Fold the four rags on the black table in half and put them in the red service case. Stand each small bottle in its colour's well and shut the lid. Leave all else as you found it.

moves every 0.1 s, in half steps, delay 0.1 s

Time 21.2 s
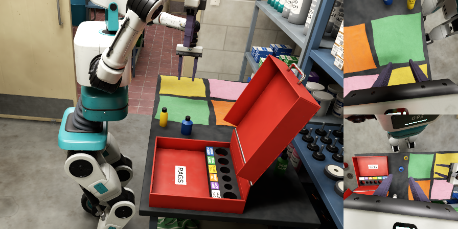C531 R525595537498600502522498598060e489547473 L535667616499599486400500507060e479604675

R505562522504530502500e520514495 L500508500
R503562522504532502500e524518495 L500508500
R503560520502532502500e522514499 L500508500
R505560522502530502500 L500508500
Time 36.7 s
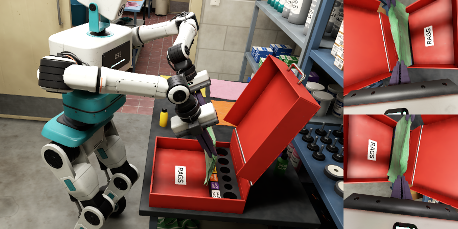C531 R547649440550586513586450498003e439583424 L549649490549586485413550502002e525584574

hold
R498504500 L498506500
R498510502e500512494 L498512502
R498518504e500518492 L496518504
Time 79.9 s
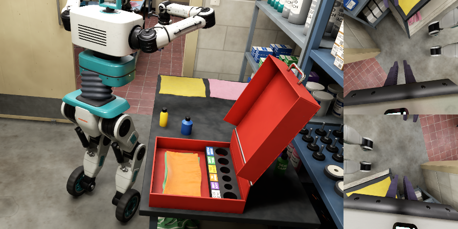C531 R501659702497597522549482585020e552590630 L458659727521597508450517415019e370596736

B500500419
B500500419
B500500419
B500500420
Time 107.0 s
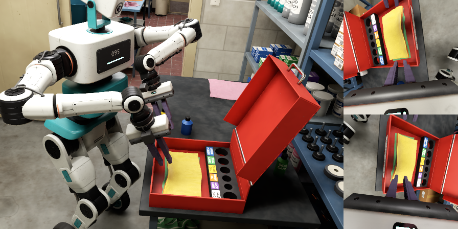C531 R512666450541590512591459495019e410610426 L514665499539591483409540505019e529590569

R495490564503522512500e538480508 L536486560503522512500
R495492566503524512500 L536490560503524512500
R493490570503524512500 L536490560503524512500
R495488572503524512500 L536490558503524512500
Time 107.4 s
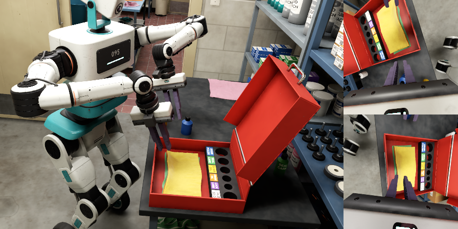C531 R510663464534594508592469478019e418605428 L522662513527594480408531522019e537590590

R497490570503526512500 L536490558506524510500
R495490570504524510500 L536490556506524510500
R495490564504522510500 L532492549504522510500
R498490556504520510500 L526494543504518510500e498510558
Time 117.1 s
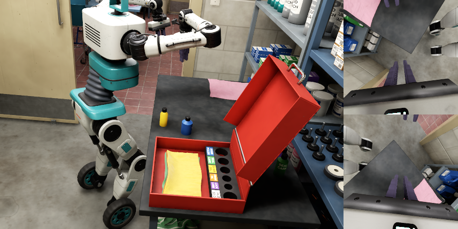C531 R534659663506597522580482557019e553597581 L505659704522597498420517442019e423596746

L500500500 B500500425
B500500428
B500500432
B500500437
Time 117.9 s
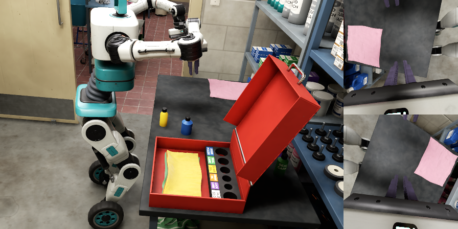C531 R544659620514597518596482522019e528597535 L534659669520597490404517478019e476596739

B500500469
B500500476
B500500484
R500500502 L498500502 B500500492
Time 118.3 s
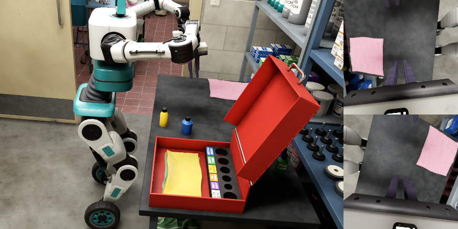C531 R544659610516597516598482513019e519597526 L538659659519597488402518487019e488596734

hold
hold
hold
hold
R508504506500502500523 L510504506500502500523
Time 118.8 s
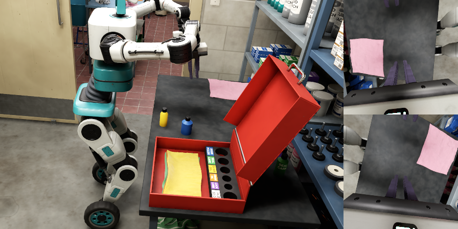C531 R544659609516597516598482512019e518597525 L538659659519597488402518488019e490596733

R515510515 L521510515
R527518523500504502500 L535518523500504502500
R535524529500506502500 L545524530500506502500
R542528538500508502500 L555528536500506502500
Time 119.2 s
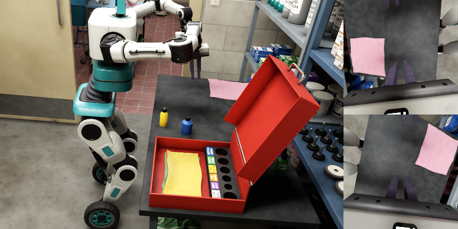C531 R547661612516598516598483510019e520598528 L542661662518598488402517490027e490598734

R548530542500508500500 L562530543500508500500
R550532542500508500500 L566532545500510500500
R550532542500508500500 L564532543500508500500
R550532542500508500500 L564532541500508500500
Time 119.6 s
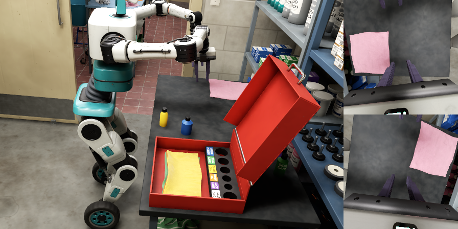C531 R558668621515598514599484504042e525601540 L556668671516598486401515496042e492603733

R550532544502508500500 L564532543500508500500
R550532542502508500500 L564532543500508500500
R548534538500508500500 L562534539502508500500
R549544528500506500500 L559544526
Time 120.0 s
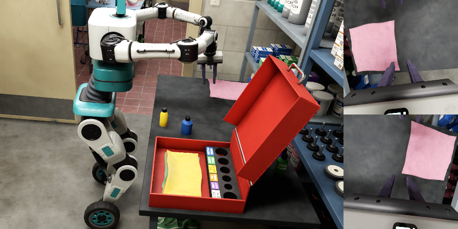C531 R569675630514598513599486498042e527606553 L570675680514598485401514502042e496608729

R547552518 L553552516500502500500
R544552510 L546552508
R536546503 L538546504
R526534501 L526536501
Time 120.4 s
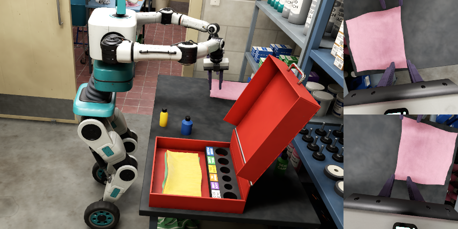C531 R579686635514598513599487495042e528613564 L582686685512598484401513505042e503614721

R518524501 L518524501
R510516502 L510516500
R504512500 L504510500
R500512500 L500510502
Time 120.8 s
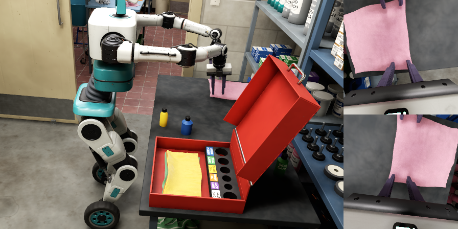C531 R583692635514598513599486495042e527617568 L586692685513598485401514505042e506618717

R500514500 L500514500
R500512500 L500514500
R500508500 L500510500
R500504500
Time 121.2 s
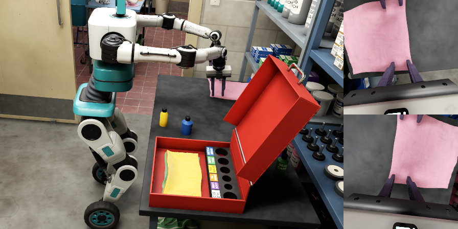C531 R583694635515598513599486495042e527618568 L586695685513598485401514505042e506619716

hold
hold
R496504500 L494504500
R490504500 L488504502
R482504501 L482504501e491490518
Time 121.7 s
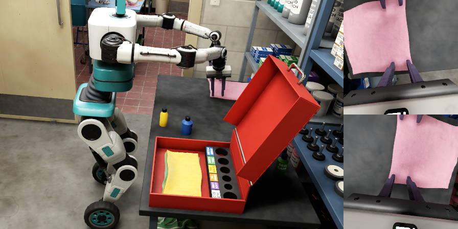C531 R583694635515598513599486495042e527618568 L586695685513598485401514505042e506619717

R474504501 L476504501
R470504501 L470504501
R466504501 L466504501
R464504501 L464504503
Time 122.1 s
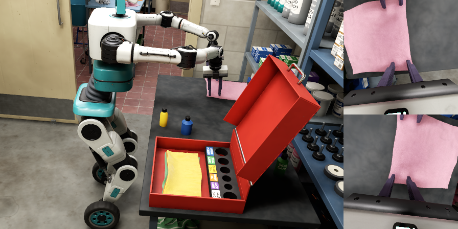C531 R578694635515598513599486495042e528618564 L581695685513598485401514504042e503617722

R464504501 L464504503
R466504501 L464504501
R466504501 L464504501
R464504499 L464504501
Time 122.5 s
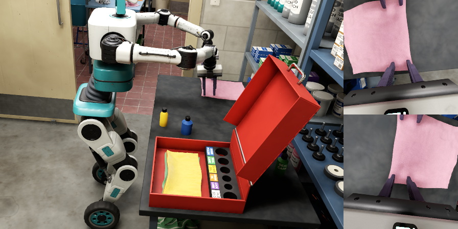C531 R571694636515598513599485495042e528617560 L573695685514598485401514504042e498616728

R464504499 L464504501
R464504501 L464504501
R464504501e500488490 L464504501
R464504501 L464504503
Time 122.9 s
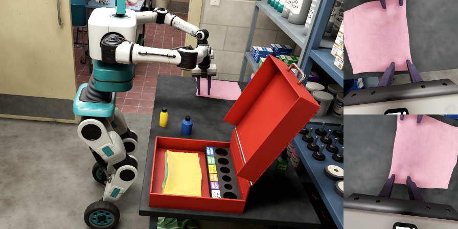C531 R563694636515598513599485495042e528616557 L566695685514598485401514504042e493615733

R464504501 L462504502
R464504499 L464504501
R466504499 L464504501
R468504501 L466504501
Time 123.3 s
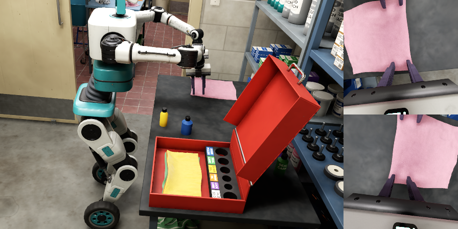C531 R555694636515598513599485495042e528614555 L558695686514598485401514505042e488615738

R472504501 L472504501
R480504499 L478504501
R486504499 L484504501
hold
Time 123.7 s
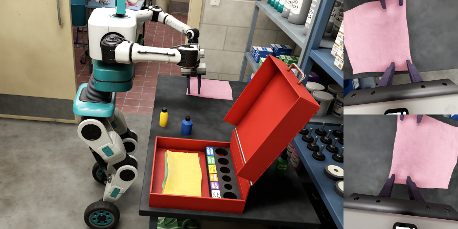C531 R550694636515598513599485495042e528613555 L552695686514598485401514504042e484615741

R496504498
L498504500
hold
R500502500 L500502500
R506490498 L506490498
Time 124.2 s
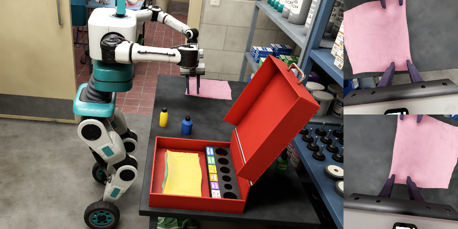C531 R549694636515598513599486495042e528613554 L551695686513598485401514504042e484615741

R516478499500502502500 L516478499500500502500
R542476498502502508500 L540476498502500508500
R562484495501500516500 L564482497501500516500
R574496493501500518500 L576494493501500518500
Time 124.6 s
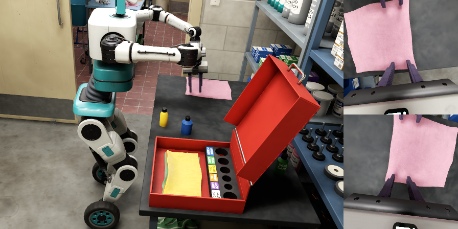C531 R553691636512598513599488495042e528612555 L556691686510598485401511504042e488614738

R572504497501500514500 L572504493501500514500
R556508498500500508500 L556510496502500506500
R540514498 L538514500
R522512499 L520514501500500498500
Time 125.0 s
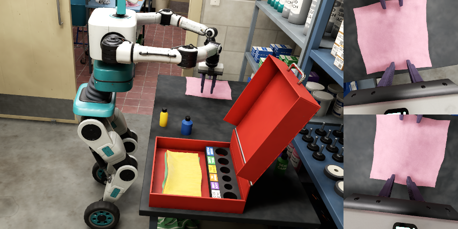C531 R568691635500599514600500495042e528616562 L571691684499599486400500505042e502615722

R506512500 L508512500
R502514500 L502512500
R500516500 L500516502
R500514500 L500516502
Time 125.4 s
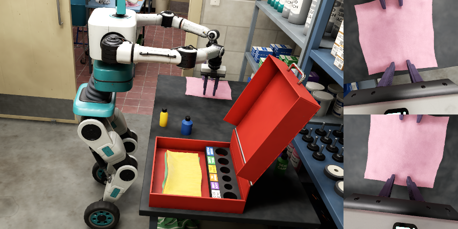C531 R571694635501599514600500495042e528618564 L573694684500599486400500505042e504617720

R500510500 L500510500
L500506500
hold
hold
R500506500500500500491 L500506500500500500491
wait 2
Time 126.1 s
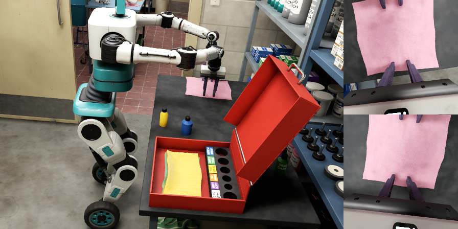C531 R571696635501599514600500495042e528619564 L573696684500599486400501505042e504618720

hold
L502506500500500500493
R502506498500500500493
hold
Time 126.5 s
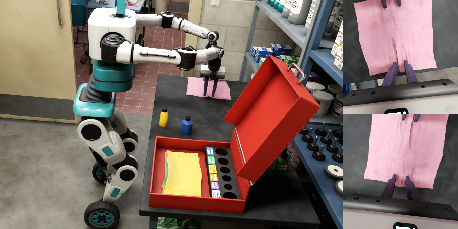C531 R571696635501599514600500495034e528619564 L573696684500599486400501505026e504618719

hold
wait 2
R500506500500500500491 L500506500500500500491
hold
R500506498500500500495
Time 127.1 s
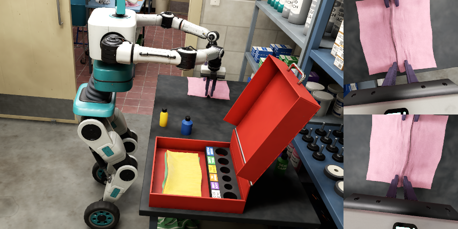C531 R571696635501599514600500495018e528619564 L573696684500599486400501505026e504618719

hold
L500506500500500500491
hold
L500506502
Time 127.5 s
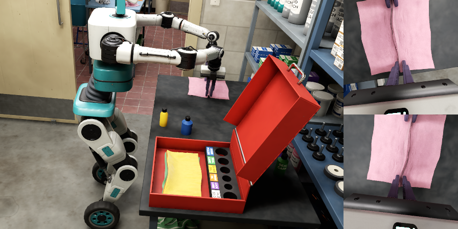C531 R571696635501599514600499495013e528619564 L573696684500599486400501505012e504618719

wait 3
R502506498500500500494 L500506502500500502495
hold
L500506500500500500495
hold
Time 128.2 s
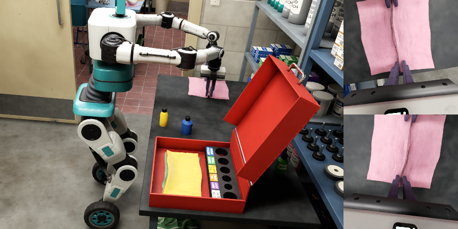C531 R571696635501599514600499495013e528619564 L573696684499599486400500505012e504618719

hold
R500506500498500500497 L500506502500500500497
hold
hold
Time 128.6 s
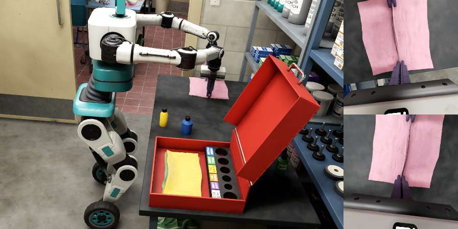C531 R571696635501599514600499495003e528619564 L573696684500599486400501505002e504618720

hold
hold
R500496500 L500496502
R500486500 L498486502
R498468498 L498468500e500476504
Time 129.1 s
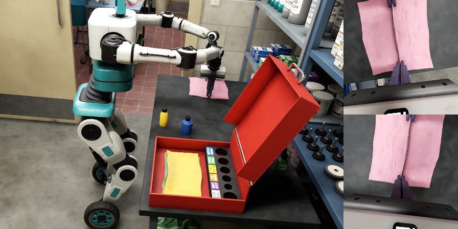C531 R571695635501599514600499495003e528618564 L573695684500599486400500505002e504618720

R496454498 L498454500
R496446500 L496444500
R498440500 L496440502
R496438500 L496438502
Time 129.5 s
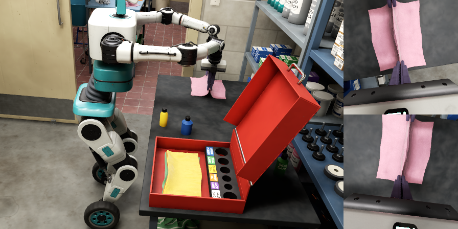C531 R570684635502599514600499495003e528614563 L573684684500599486400501505002e503612721

R494438500 L496438500
R494438498 L494438500
R494440498 L492440498
R486444493500500500500 L484444493
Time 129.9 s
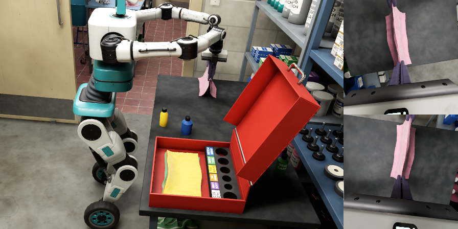C531 R569670634502599514600499495003e527607562 L572670684500599486400501505002e502606722

R478450489500498498500 L474450491500498498500
R469456485500498496500 L465456487500498496500
R461460482500498496500 L457460482500498496500
R459464478500496496500 L453464480500496496500
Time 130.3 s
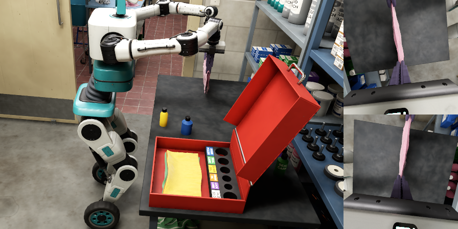C531 R563659632504599514600496496003e527600557 L565660682503599486400503504002e498601726

R457466478498496496500 L451464478498496496500
R455464478498496496500 L451464478498496496500
R455464478500496496500 L449466480500498496500
R457466478500498496500 L449464478500498496500e475478517
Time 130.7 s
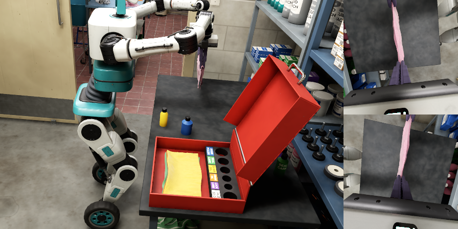C531 R554651627508599514600492499003e525595548 L554652677507599486400508501002e492597732

R457466478498498496500 L451464478500496496500e475478515
R455464478498496496500 L451466480500496496500e477482513
R455466478500496496500 L451466480500498496500e480484511
R461470480500496496500 L455468480500498496500
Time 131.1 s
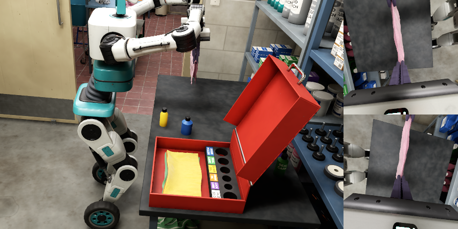C531 R544644622511598514599488501003e522590541 L543644672512598486401512498002e486593735

R467472483 L461474482500498498500
R475480487498498498500e489480488 L472480489498498498500
R484486491 L482486493
R490494496 L490494496
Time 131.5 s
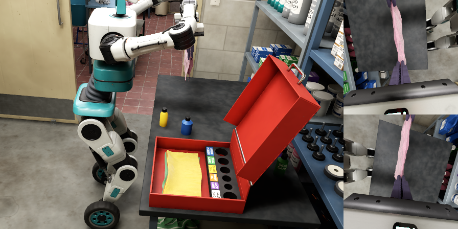C531 R537638619514598514599485503003e519586536 L536638669515598486401514497002e483590737

R498498498
L500500500
hold
hold
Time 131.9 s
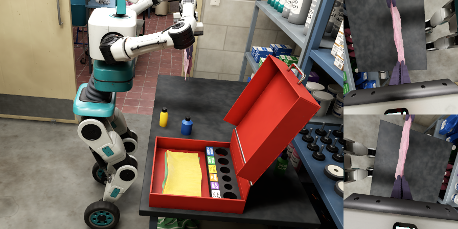C531 R536638618514598514599486503003e519586535 L535638668514598486401514497002e483590737

hold
B500500496
B500500490
B500500484
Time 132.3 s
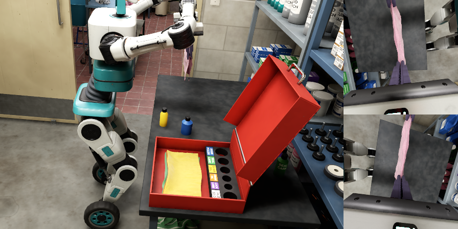C531 R536638618514598514599486502003e519586535 L535638668514598485401514497002e483590737

B500500478
R500500498 B500500472
B500500467
L502500498 B500500462
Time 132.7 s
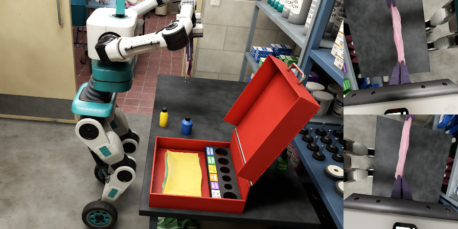C531 R536638610515598513599486495003e513586530 L539638660513598484401514505002e491590733

B500500456
R500500498 B500500451
B500500446
B500500442
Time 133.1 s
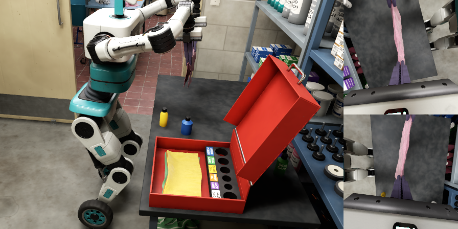C531 R534638595516598511597486481003e501586519 L544638644511598483403514519002e506590724

B500500438
B500500434
B500500430
B500500427
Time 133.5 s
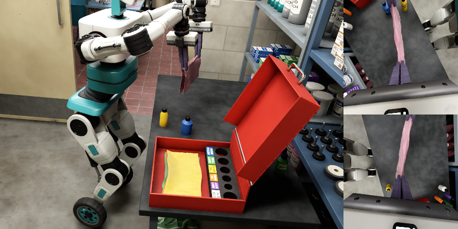C531 R528638575518598507592486462003e481586508 L547638621507598481408514538002e525590708

R498500498 B500500425
B500500422
B500500420
L500500500 B500500419
